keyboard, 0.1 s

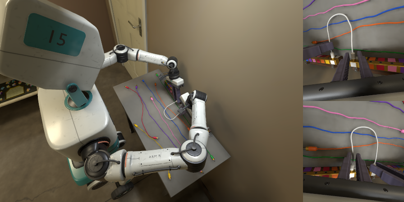R 185 828 485, -15 96 26, -46 -29 84, 14. L 172 830 580, 21 91 -37, -44 42 79, 24. Base. Camera 1693, 0 82 57, 100 0 0

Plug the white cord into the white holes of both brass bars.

R> w1 x6
